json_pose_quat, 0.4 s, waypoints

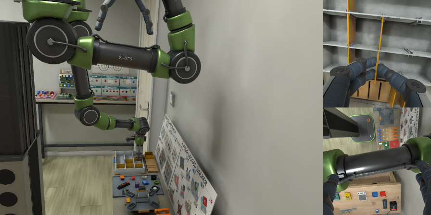R 274 -202 1619, 0 0 -100, 100 0 0, 126, tips 0 -75 146, 12 74 147, -12 74 147. L 413 432 854, -3 -8 -100, -2 100 -8, 0, tips 0 6 144, 12 -7 146, -12 -7 145. Base. Camera 235 -981 1625, 20 93 -30, 98 -18 8
{"right": {"position": [0.274, -0.202, 1.619], "rotation": [0.001, -0.707, -0.707, 0.001], "gripper": 0.126, "thumb": [0.000, -0.075, 0.146], "index": [0.012, 0.074, 0.147], "middle": [-0.012, 0.074, 0.147]}, "left": {"position": [0.413, 0.432, 0.854], "rotation": [0.016, 0.009, -0.999, 0.039], "gripper": 0.000, "thumb": [0.000, 0.006, 0.144], "index": [0.012, -0.007, 0.146], "middle": [-0.012, -0.007, 0.145]}, "base": [0.000, 0.000, 0.000]}

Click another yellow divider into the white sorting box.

{"left": {"position": [0.414, 0.432, 0.848], "thumb": [0.000, -0.013, 0.133], "index": [0.012, 0.012, 0.136], "middle": [-0.012, 0.011, 0.136]}}
